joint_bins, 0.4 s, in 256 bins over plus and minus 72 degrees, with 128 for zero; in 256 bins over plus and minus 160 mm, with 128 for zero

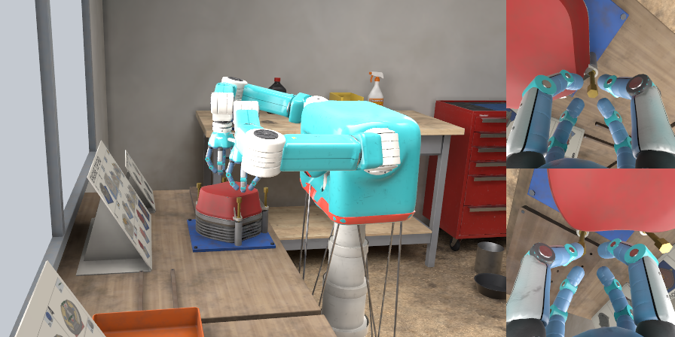R joints 92 52 -73 114 100 -88 95, 393 -139 1004, 0 0 -100, 97 -24 0, 25, tips 0 -19 123, 19 0 123, 0 19 123, -19 0 123. L joints 88 33 -63 112 -85 98 -96, 351 49 1006, 0 0 -100, -98 22 0, 25, tips 0 19 123, 20 0 123, 0 -19 123, -20 0 123. Torso joints 427. Base. Camera 600 1528 1469, -18 -95 -26, -98 17 3

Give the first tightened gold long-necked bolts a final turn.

124 130 129 134 125 129 103 51 128 128 128 128 128 128 128 128 128 128 128 128 125 132 127 127 126 126 150 52 128 128 128 128 128 128 128 128 128 128 128 128 128 128 128 128
